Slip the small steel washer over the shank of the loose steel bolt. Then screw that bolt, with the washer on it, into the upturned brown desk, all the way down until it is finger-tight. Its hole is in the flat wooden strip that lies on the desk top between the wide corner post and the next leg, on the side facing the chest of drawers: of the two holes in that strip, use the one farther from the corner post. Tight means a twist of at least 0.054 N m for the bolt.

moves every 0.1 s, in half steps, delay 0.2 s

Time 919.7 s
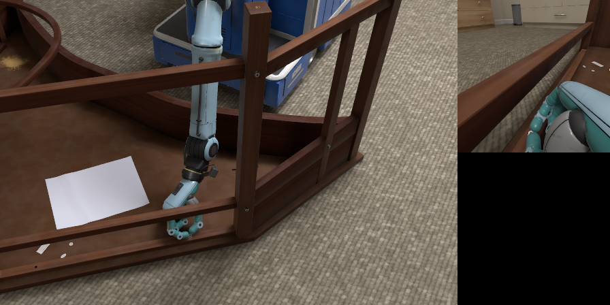C547 R478814461527582450411501454000t520544628i522565630m508553576r488549569l475548562e491674559

R506502501501550502500
hold
Rt501507497i502491495
R503502500501504502500
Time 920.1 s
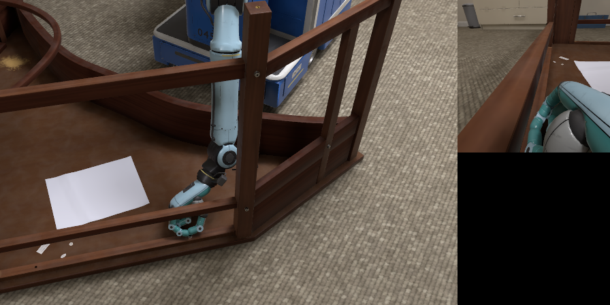C547 R477814460509582444401501486000t521549625i523562628m508554575r488551567l474549561e502674554

Rt501508497i502490495
R502500499
hold
hold
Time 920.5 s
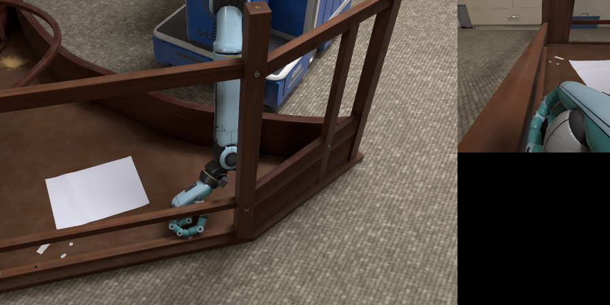C547 R477814461506583444401500489000t521550626i523562628m508554575r488551567l474549561e503675553

Rt501502498i501497497m500498503r500499502l501499502
R502502499500498500500t500494501i499506500m500499505r500499504l501499504
Rt500490502i499511501m499499511r500499507l501498508
R499500498500492500500i499510502m499500510r500499506
R498500497500470500500t500492503r500499503l500499505e474498518
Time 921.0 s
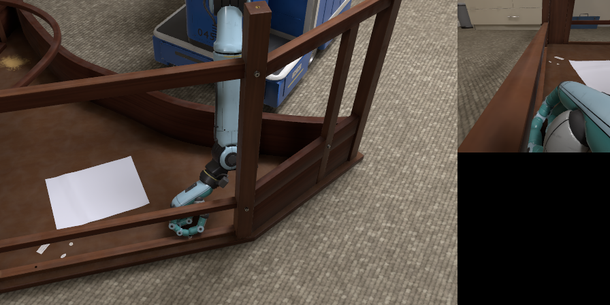C547 R478814461506583444401500489000t521548625i523563628m508552578r488550569l475548563e503675553

R495500497500448500500t500497502r500500502
R494500499500438500500m500500501r500500502l500500502
R494498499499438498500t500501500r500500502
R496498498499442498500r500500502
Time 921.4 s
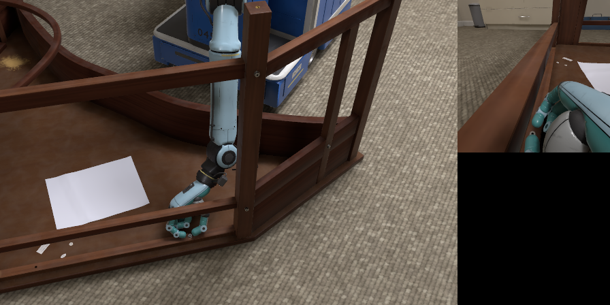C547 R478815460514583446403500475006t521539628i522573630m507552587r488549575l475547570e500675555

R496500498499446498500
R496500498500448500500t500501500r500499502
R494500499500450500500e450514517
R494500499500450500500e447500491
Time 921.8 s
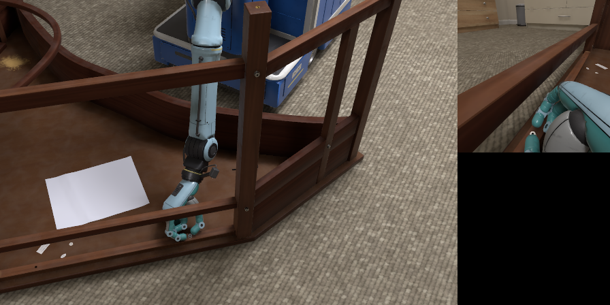C547 R478814460531583454417500444005t521540628i522573630m507552588r488549577l474547571e490676562

R496500498500452497500e445490470
R497500500500462497500e452490469
R498498501500476497500
hold
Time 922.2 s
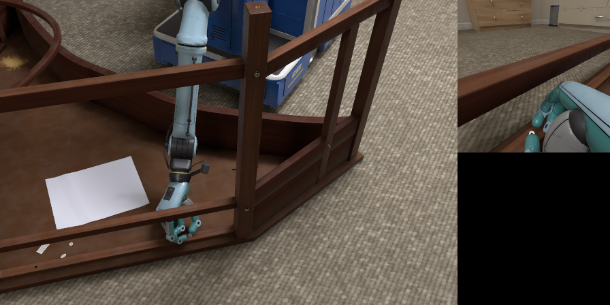C547 R478815460542583464436499423004t521540628i522573630m507552588r488548579l475547571e482678563

hold
R500500500
hold
Rt500501500
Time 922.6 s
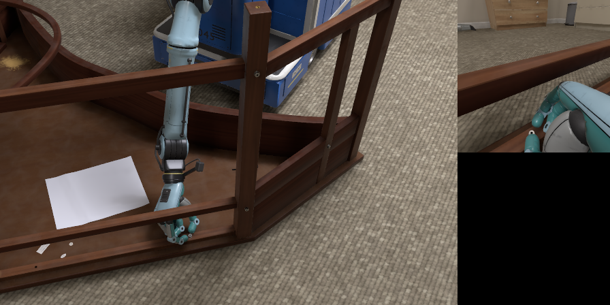C547 R478814460546583469445500417004t521540628i522573630m507552588r488548579l475547571e479676560

Rt500504500i500497500
hold
R500500500500502500500t500504500i500496500
Rt500498500i500496500
